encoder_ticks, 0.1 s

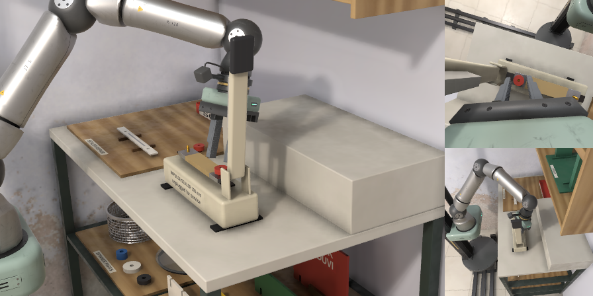R joints -19 39 -66 87 17 84 110, 465 -241 126, -32 -13 -94, -39 92 0, 33. Torso joints 391. Base. Camera -122 -1436 645, 41 84 -36, 89 -46 -4
1834,2493,1301,3042,2240,3001,3301,33,391,0,0,2048

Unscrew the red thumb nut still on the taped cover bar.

1835,2495,1303,3043,2242,2996,3300,33,391,0,0,2048
